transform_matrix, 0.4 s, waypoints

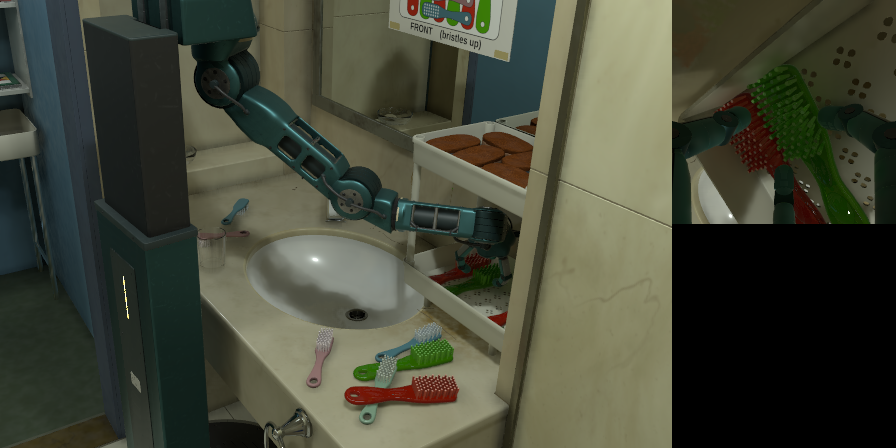R 517 -352 83, 32 31 -90, -87 -28 -41, 64, tips 0 -40 152, 35 20 152, -35 20 152. Base. Camera -636 -1215 855, 57 69 -43, 78 -63 3
matrix: 0.379 -0.868 0.320 0.517 -0.908 -0.284 0.307 -0.352 -0.176 -0.407 -0.896 0.083; gripper: 0.064; thumb: 0.000 -0.040 0.152; index: 0.035 0.020 0.152; middle: -0.035 0.020 0.152
base: 0.000 0.000 0.000

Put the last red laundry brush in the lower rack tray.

matrix: 0.363 -0.877 0.315 0.500 -0.911 -0.264 0.317 -0.346 -0.194 -0.402 -0.895 0.088; gripper: 0.065; thumb: 0.000 -0.041 0.152; index: 0.034 0.020 0.152; middle: -0.035 0.021 0.152
